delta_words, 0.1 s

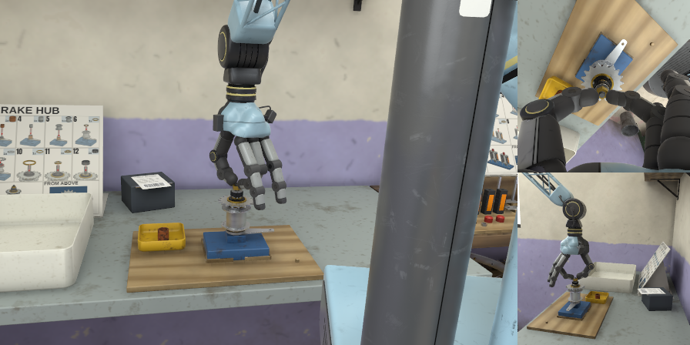R -30 292 925, 0 100 0, 69 0 -72, 9, tips 0 -19 158, 30 95 177, 0 13 160, -30 96 176. Camera 453, 1 27 96, 100 -4 0

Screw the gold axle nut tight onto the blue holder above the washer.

R left 1 down 1 away 1 ccw 19 open 2t500499500i500500500m500501500r500502500
